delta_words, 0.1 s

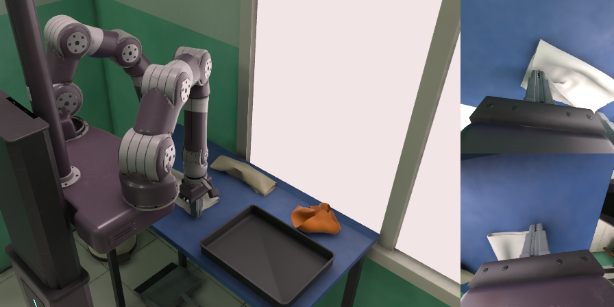R -92 1021 1132, -1 100 0, -64 -1 -77, 2. L -223 1017 1317, 3 100 -2, 88 -3 -47, 2. Base. Camera 1041, 1 58 82, 100 -1 0

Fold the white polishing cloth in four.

R right 1 up 2 open 4 L up 2 away 1 open 3 B500500500
